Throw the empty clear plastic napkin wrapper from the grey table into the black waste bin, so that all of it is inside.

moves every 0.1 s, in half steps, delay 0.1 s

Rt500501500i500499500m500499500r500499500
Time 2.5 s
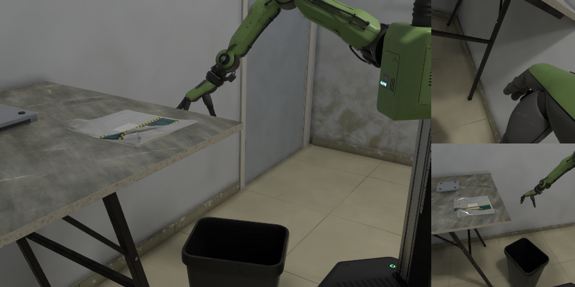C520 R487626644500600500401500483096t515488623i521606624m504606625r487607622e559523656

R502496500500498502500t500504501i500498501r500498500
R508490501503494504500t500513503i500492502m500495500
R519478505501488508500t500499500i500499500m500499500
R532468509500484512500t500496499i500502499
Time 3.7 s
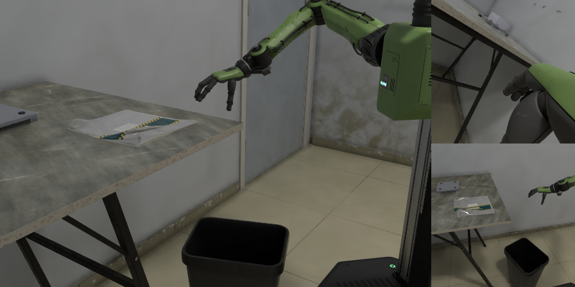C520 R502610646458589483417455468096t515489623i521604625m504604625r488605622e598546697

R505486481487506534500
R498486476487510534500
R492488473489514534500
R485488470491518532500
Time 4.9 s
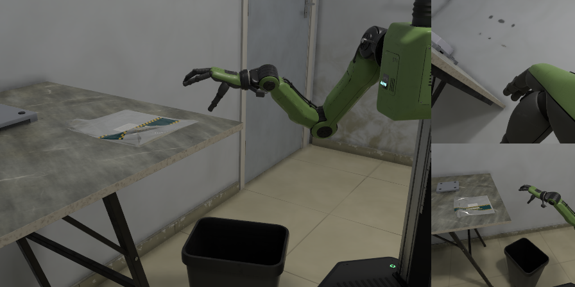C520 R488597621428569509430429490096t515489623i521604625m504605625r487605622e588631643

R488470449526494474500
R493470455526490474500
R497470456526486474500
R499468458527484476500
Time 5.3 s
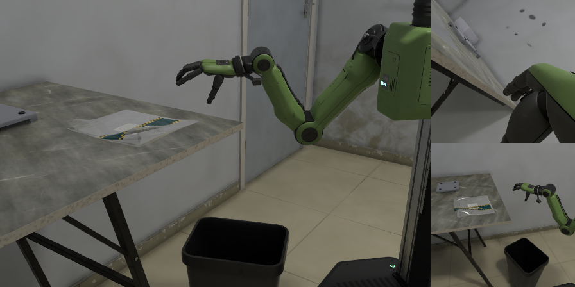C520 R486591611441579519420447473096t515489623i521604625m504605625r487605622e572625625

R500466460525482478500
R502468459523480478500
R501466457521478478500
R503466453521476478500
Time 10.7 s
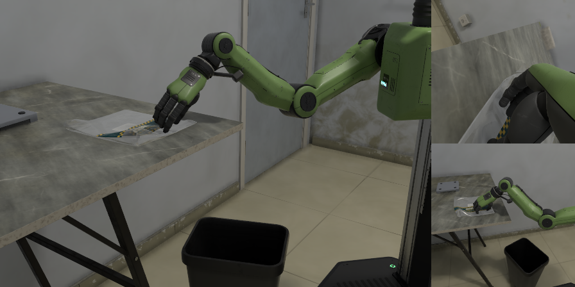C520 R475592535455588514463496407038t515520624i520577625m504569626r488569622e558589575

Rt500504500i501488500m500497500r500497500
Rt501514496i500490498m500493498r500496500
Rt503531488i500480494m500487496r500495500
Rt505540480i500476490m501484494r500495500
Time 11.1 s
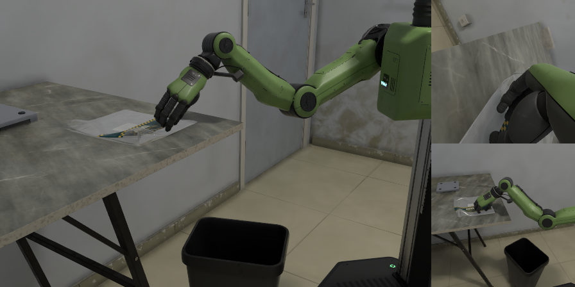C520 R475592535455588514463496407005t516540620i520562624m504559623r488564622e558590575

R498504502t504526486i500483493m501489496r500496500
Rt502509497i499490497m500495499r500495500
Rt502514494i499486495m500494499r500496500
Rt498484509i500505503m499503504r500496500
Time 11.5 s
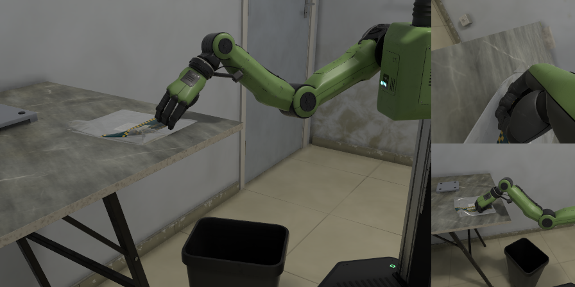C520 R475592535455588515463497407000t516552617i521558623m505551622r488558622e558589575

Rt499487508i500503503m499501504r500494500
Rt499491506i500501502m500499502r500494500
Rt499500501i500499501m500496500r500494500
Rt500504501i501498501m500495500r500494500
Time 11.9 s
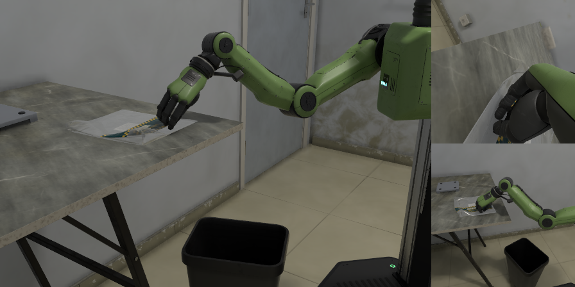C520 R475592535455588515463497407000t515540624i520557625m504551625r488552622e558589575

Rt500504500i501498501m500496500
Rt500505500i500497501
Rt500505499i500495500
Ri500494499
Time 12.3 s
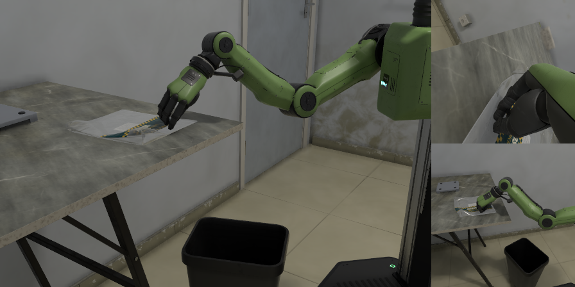C520 R475592535455588514463496407000t515543625i521555626m504549626r487547622e558589575

Ri500493499
Rt500508498i500493498m500497498
Rt502526490i499486494m501492496
Rt505542478i498477488m502487493
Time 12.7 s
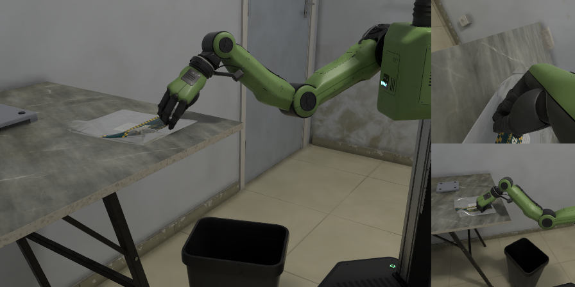C520 R475592535454588514463496407000t515543625i521553626m504548626r487547622e558589575

Rt507548469i497472484m502485490
Rt508545470m502486491
Rt508542472
hold
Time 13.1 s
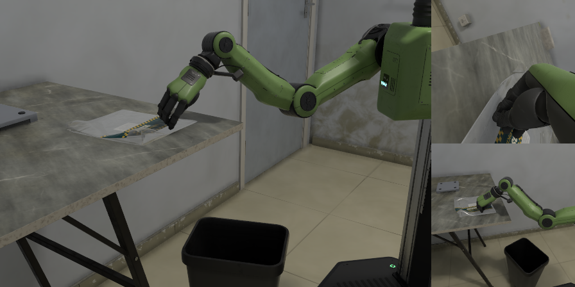C520 R475592535454588514463496407000t514551623i522554626m504546625r487547622e558589575

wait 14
Rt501492501i499497499m500504500r500504500
Rt500491501i500498500m500504501
Ri500498500m500504501
Rt500502497i500494498m500502500
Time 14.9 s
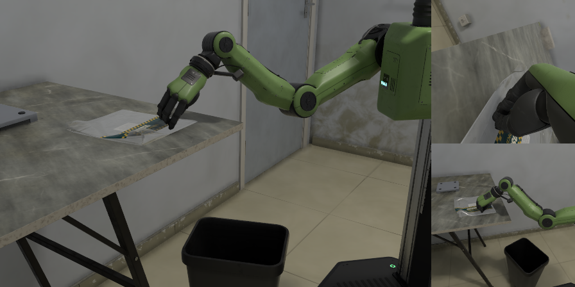C520 R475592535454588514463496407000t515545623i522554627m504547624r488550622e558589575

Rt502524490i499485494m500493498r500497500
Rt505539479i498476488m501488495
Rt507543474i496473485m502487493
hold
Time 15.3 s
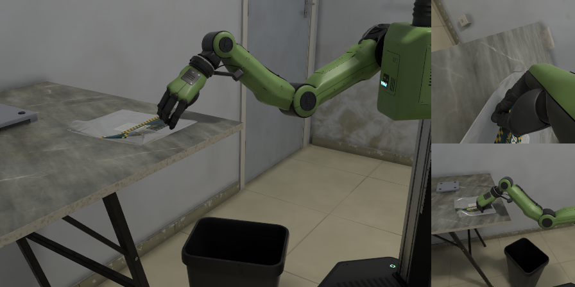C520 R476592535455588514463496407000t514553622i522552626m504547625r487547622e558589575

R497510507500502498500m501486491
R494508515t508537475i497473485
R490508528502506498500
R486508543502508498500m501486492
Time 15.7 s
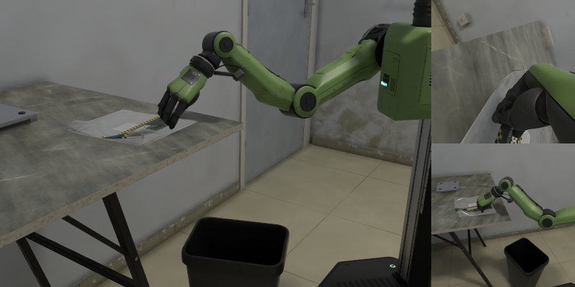C520 R475592537455588515461496408000t514555622i522552626m504547625r488547622e558590576

R484506553502512498500
R483506559500512500500m501486491
R482506564500514500500t500488502i499499500m500504500r500504500
R482506564502514500500t500487502i500499500m499504500
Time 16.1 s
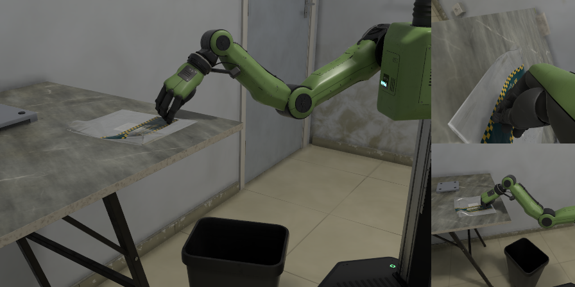C520 R472592548456588519454496412000t514554622i522554626m504547625r488548622e556592581

R479508562502514498500t499488501i500499500m499504501
R481508560502514498500t501513494i498485495m500494498r500497500
R484508551500512498500t504529486i497478490m501490496
R486508539500510500500t506540475i496472484m502487493
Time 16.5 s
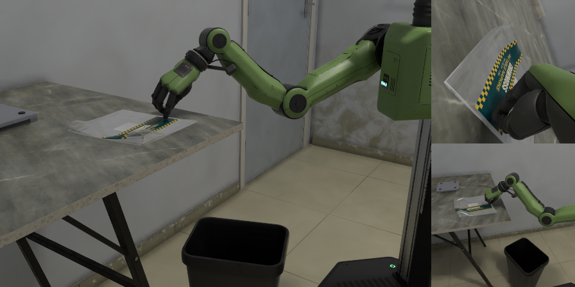C520 R469592559459588523445496416000t514552621i522552626m504546625r487548622e554593587

R492506524t507538475
Rt507537475i497471484
R497506507502500498500t500490502i500499500m499504500r500504500
Rt500486502i501500500
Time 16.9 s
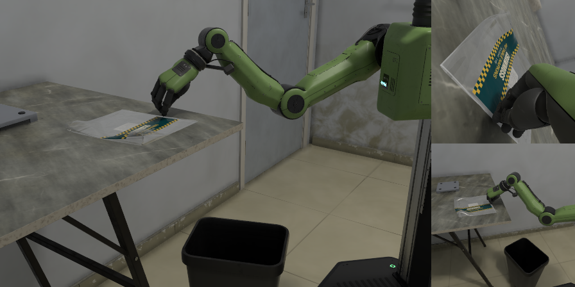C520 R469591562459588524443496418000t514554621i523553626m504548625r488549622e553593588

Rt499487502m499503501
Rt500505495i499489497m500499499r500501500
Rt500506496i499490497m499499500
R498504500500502498500t499498499i500497499m499506502r499506502
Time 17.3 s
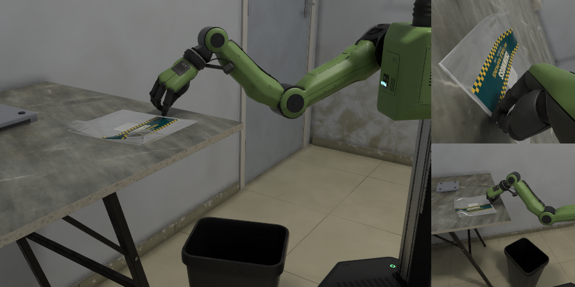C520 R468591562459588524443496418000t514552619i524551626m503546624r488551622e553593588

R500498500499504496500t497470506i501522504m497527507r498527505
R499488496497506492500t496446504i501549501m498552505r497543502
R497476492494508489500t499441500i501552498m498551499r500541498
R497468482492512487500t502462496i498535494m502531496r503525497
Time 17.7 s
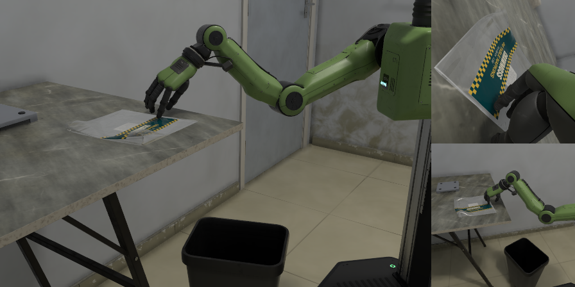C520 R468590561465591523440497420075t511503625i525593628m500593630r485592625e552589588

R498464472490514485500i497514496m503513496r503515496
R500470460488514486500t502496499i498505498r501507498
R499478454488512486500i499500500
R498486452490512485500t501501501
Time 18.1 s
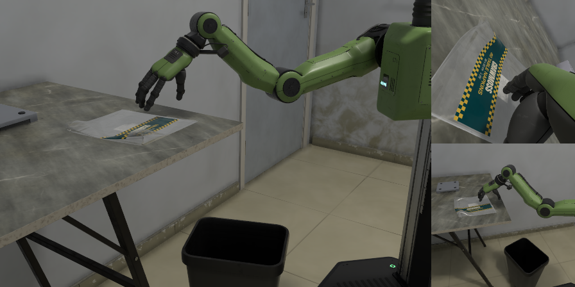C520 R468584554476595519432498426096t514487622i523607624m503606626r488607622e549579585

R498492452490512487500i499499500
R500498451488512490500m501500500
R500506451488512490500t501501501i499500500
R500510451490512489500
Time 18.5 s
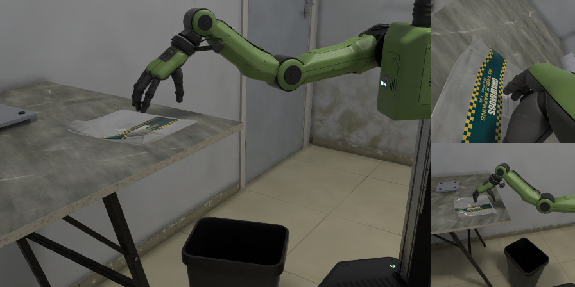C520 R468583544486598513426499433096t515487623i522606624m504606626r487607622e549570582

R501516453491510491500
R500522460491510493500
R501526465493508495500
R500528474495506495500
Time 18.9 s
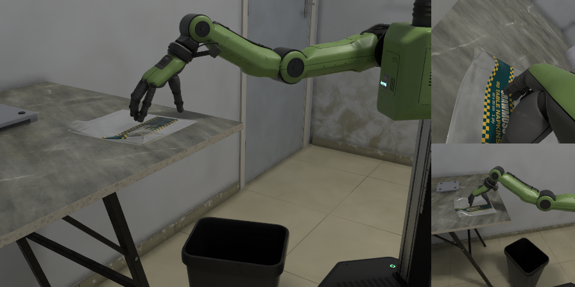C520 R468587535493599508421499438096t515488623i521606624m504606626r487607622e550565579

R501526482495504497500
R500524488
R499522492498502498500
R499518496
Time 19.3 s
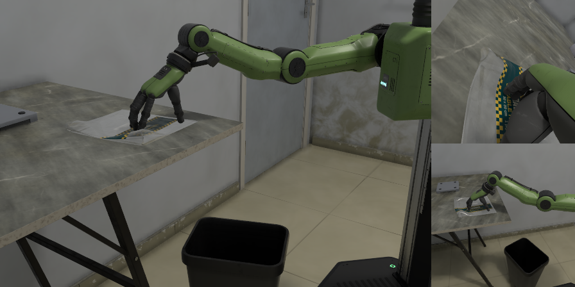C520 R468593532495600506420500440096t515488623i521606624m504606626r487607622e550566578

R502512500
R502512500
hold
hold
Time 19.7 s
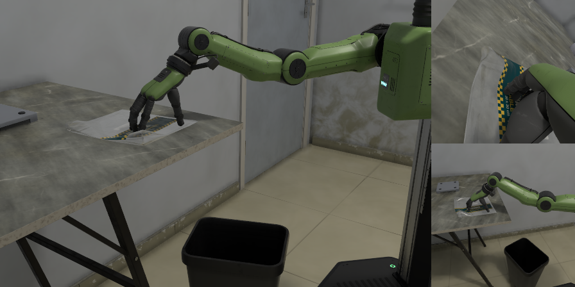C520 R468593532495600505420499440096t515488623i521606624m504606625r487607622e550566578

Rt500505501i500495501m500495500r500495500
Rt500512501i500488501m500488500r500488500
Ri500486501r500489500
Rt501515501i500487500m500487500r500489500
Rt501515501i500487500m500488500r500489500
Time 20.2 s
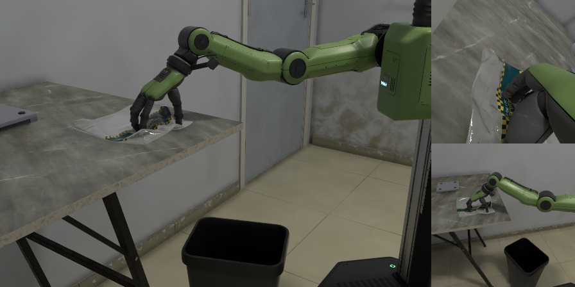C520 R469593532495600505420499440083t514497624i521595625m504596625r487595622e550566578

Rt501514500i500487500m500488500r500489500
Rt501514500i500486500m500488500r500489500
R498514500t501513500i500489500m500490500r500494500
Rt501511500i500495500m500495500r500495500
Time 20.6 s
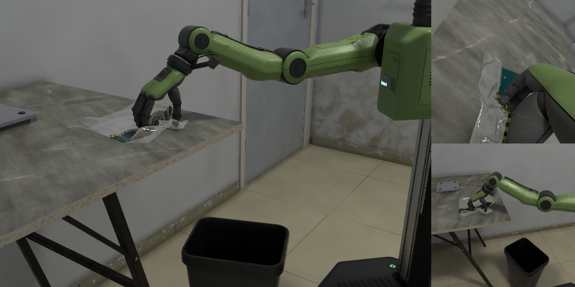C520 R469593532495600505420499440057t514509624i521582625m504580625r488581622e550566578

Rt501505500i500495500m500497500r500496500
Rt501504500
Rt501505500
hold
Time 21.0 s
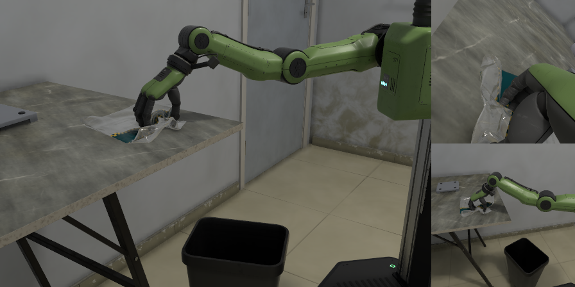C520 R469592532495600505420499440049t514513624i521579625m504576625r488576622e550566578

Rt501501500i500499500r500499500
Rt502519498i500490499m500495499r500496500
Rt504536491i499480496m501490497
Rt505544485i499474494m501487496r500496500
Rt503526491i500482496m500489498r500493500
R500510502500500500500t500504500i500492499m500493500r500491500
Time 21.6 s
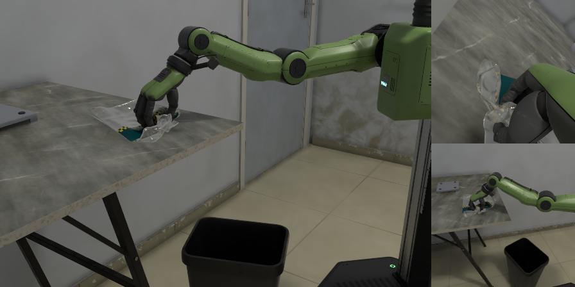C520 R468593532495600505420499440000t517548616i520561622m505564622r488571622e550566578

Rt499494504i500496500m500496501r500491500
Rt499491505i500497500m500498501r500493499
R500510502t499490505i500499501r500494499
Rt499492503m500499501
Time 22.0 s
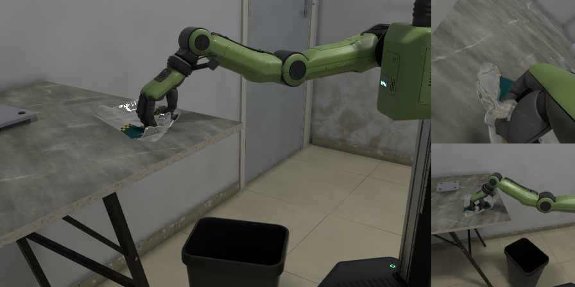C520 R468593532494600504420498440003t516542620i520560623m504559623r488561622e551568578

Rt499494502m500499501r500497500
Rt499496501i501500501r500498500
Rt500496501i501501501
Rr500499500
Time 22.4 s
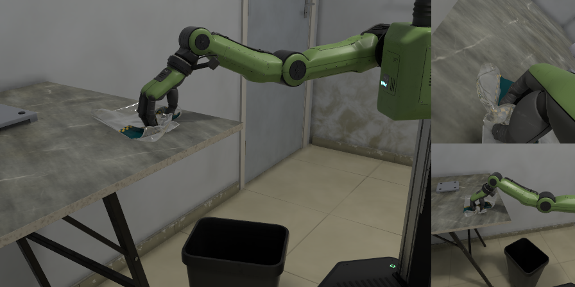C520 R468593532494600504420498440008t516536623i521560624m504559624r488557621e551567578

Rt500496502
Rm500500501
Rt500501500i500499500m500499500r500499500
Rt501516494i499490497m500494498
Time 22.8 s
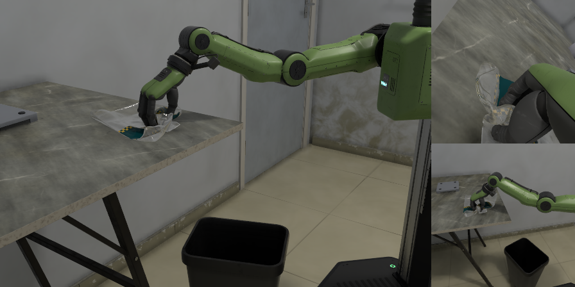C520 R469593532494600504420498440009t515536623i521561625m504559625r488556621e550567578

Rt504530485i499481492m500489495r500498500
Rt505535479i499477489m500488494
Rm501489495
Ri499478490m501489495r500499500
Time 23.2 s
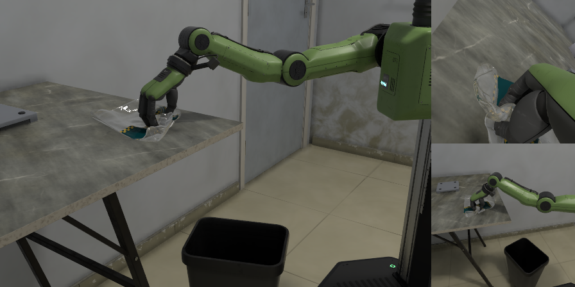C520 R469593532494600504420498440000t516543621i520557624m503555624r488554621e551568578

R500508502t505532480i499477489m501488495r500498500
R501492504498500500500t505533480i499476489
R506468509497500505500m501488494r500498500
R512432522493502509500t504534479i498475488m501488494r500498500
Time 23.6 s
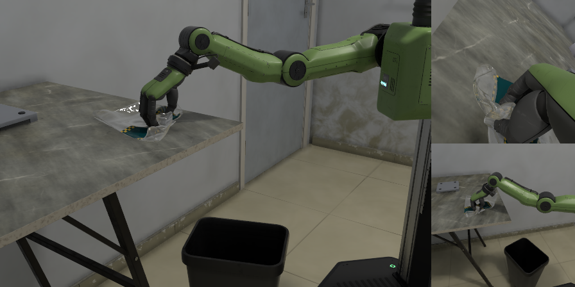C520 R469592532494600503420497440000t517544621i522557624m504553624r488552621e551569578

R520410539490506514500t504534479i497474488m502488494r500498500
R525408557488508514500
R532422572490510514500t504534478i498473487r500499500
R535434584490512514500t503535478m497488494r500499500
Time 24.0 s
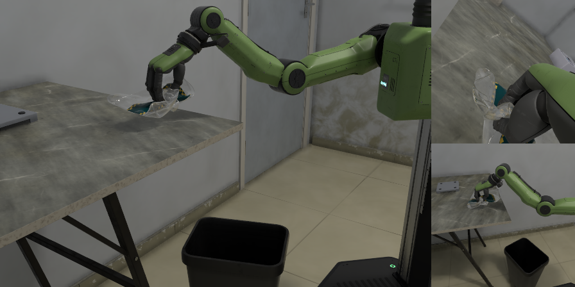C520 R473574541484599497418485444000t519544621i522557625m508552624r488550621e551577581

R539448591490514514500
R540460599492518513500r500499500
R542472601492518515500t504536477i498472486m503492496r500498500
R545482604492520515500
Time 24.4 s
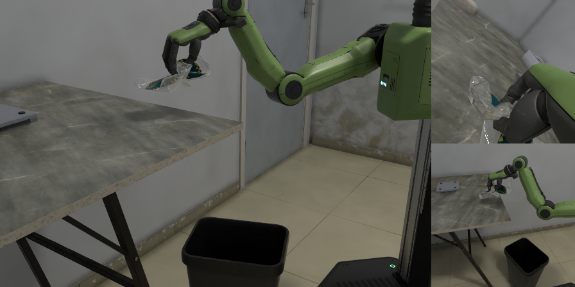C520 R480564559473596493415472455000t518544621i521557625m503547622r488549621e551586587

R545492604492522515500i498471486m501491495
R545500604494524515500
R544508602494524515500
R544516596496524515500t503536476i498470485m501492495
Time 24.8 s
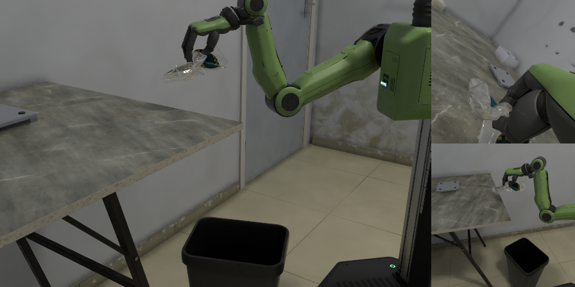C520 R489562580460591493413460470000t519545622i521558626m504546622r488547621e552598598

R540520585496522515500
R530518564498518511500
R519512542499512506500t503536477i498469485
R509506519
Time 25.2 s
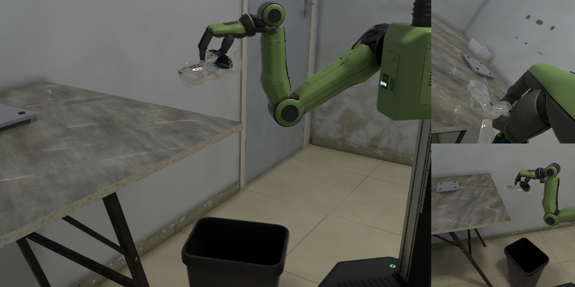C520 R497566595451587497414451484000t519545622i521558626m504544622r488547621e555606609

hold
R500502502t503537476m502493496
hold
Ri498468484
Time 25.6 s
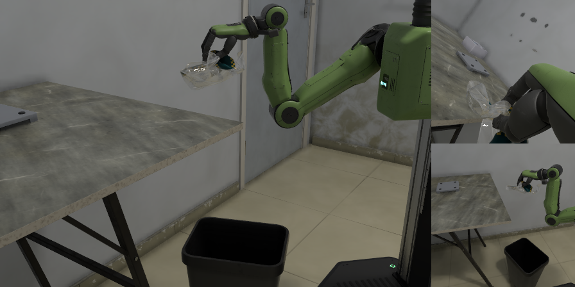C520 R497566597450587498414451485000t519546622i521558627m503544622r488547621e556607609

hold
hold
hold
hold
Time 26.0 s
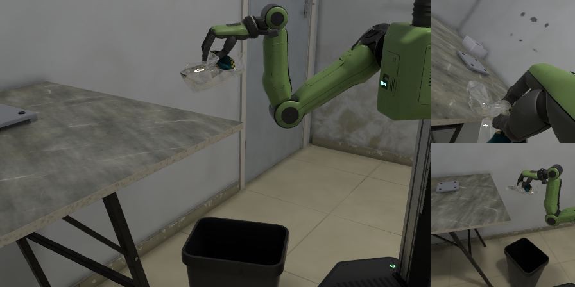C520 R497566597450587498414451485000t519546622i521559627m504543622r488547621e556607609

hold
hold
hold
hold
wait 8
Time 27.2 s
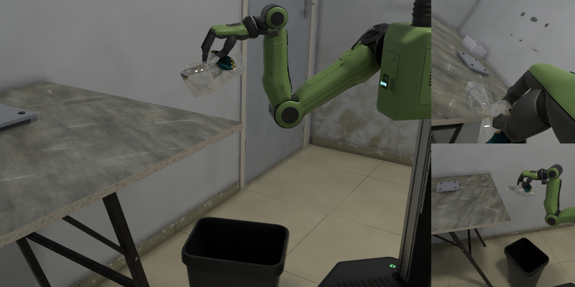C520 R497566597450587498414451485000t519546622i521559627m504543622r488547621e556607609

hold
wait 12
R500510502498502498500
R503524504495504497500
R505544505493506495500
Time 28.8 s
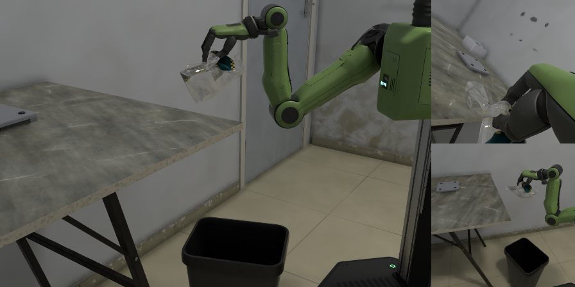C520 R497568597451587497414451486000t519546622i521559627m504543622r488547621e557608610

R505562507489508494500
R509584507484512490500
R511600508482512489500
R513608508482514489500
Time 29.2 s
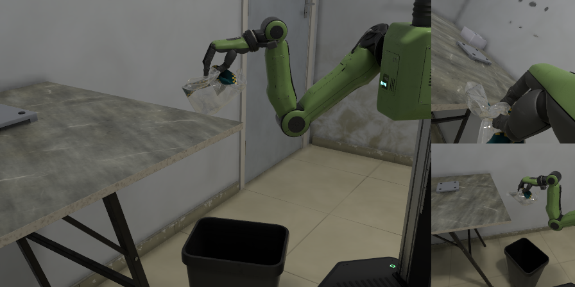C520 R499582598456589492411455496000t519546622i521559627m504543622r488547621e566620614

R513610508482514489500
R515612506480514489500
R515612504480512491500
R516612501482512491500
